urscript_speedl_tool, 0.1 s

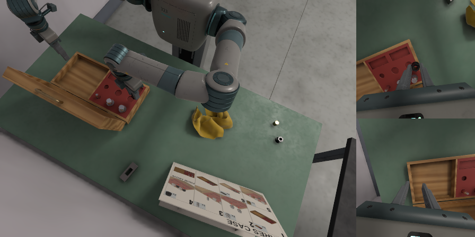R -515 773 590, 0 100 0, 74 0 -67, 44. L -167 784 391, 2 100 0, 75 -2 -66, 27. Base. Camera 900, 4 94 33, 100 -4 0

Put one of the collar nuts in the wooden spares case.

speedl(in_tool([0.000, 0.000, 0.000, 0.00, 0.00, 0.00]), a=5) # right
rq_move(167) # right
speedl(in_tool([-0.010, -0.030, 0.103, 0.02, 0.02, 0.03]), a=5) # left
rq_move(255) # left
set_base([0.000, 0.000, 0.00])
